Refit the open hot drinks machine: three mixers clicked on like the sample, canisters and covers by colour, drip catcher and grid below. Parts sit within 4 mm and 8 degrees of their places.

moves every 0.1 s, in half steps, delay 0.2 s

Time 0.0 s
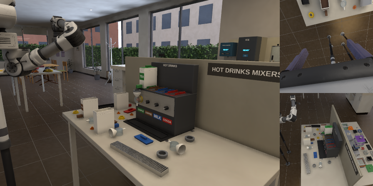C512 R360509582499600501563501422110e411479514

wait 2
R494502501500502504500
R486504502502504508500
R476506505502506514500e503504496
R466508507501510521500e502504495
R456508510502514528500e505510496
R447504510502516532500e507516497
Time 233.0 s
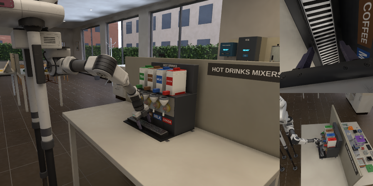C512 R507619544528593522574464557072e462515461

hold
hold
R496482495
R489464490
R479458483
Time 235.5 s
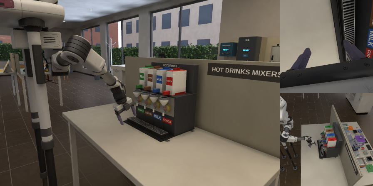C512 R481602524528593522574464557092e438497441

done
